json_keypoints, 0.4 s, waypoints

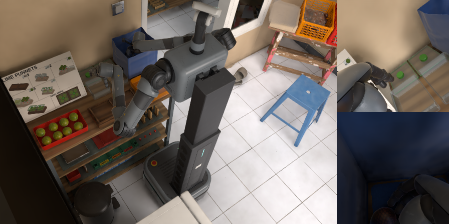R 631 53 51, -21 53 -82, 76 -44 -48, 35, tips 17 21 123, 26 75 125, 6 71 124, -14 43 57. L 464 317 189, 0 -1 -100, -100 -2 0, 96, tips 17 13 122, 29 -106 123, 6 -107 125, -18 -107 121. Base. Camera -754 814 1726, 43 -37 -82, -57 -82 7
{"right": {"points": [656.2, -11.1, 149.2, 610.2, 64.7, 63.8, 652.3, 40.7, 37.5], "thumb": [16.7, 21.3, 123.5], "index": [26.1, 75.0, 124.8], "middle": [5.6, 70.7, 123.5], "ring": [-13.6, 43.1, 56.8]}, "left": {"points": [463.4, 318.5, 309.1, 405.8, 316.0, 188.9, 521.7, 318.5, 189.2], "thumb": [16.9, 12.7, 121.9], "index": [29.1, -106.0, 123.5], "middle": [5.6, -107.0, 124.6], "ring": [-18.0, -107.0, 121.0]}, "base": [0.0, 0.0, 0.000]}

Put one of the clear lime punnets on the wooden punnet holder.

{"right": {"points": [656.2, -11.2, 149.0, 602.3, 69.1, 68.5, 660.1, 36.1, 32.5], "thumb": [16.6, 10.2, 123.5], "index": [27.1, 83.2, 124.8], "middle": [5.6, 81.5, 124.6], "ring": [-13.6, 42.0, 62.5]}, "left": {"points": [463.4, 318.7, 309.0, 405.8, 316.1, 188.9, 521.8, 318.7, 189.2], "thumb": [16.8, 12.6, 122.0], "middle": [5.6, -106.9, 124.6]}}
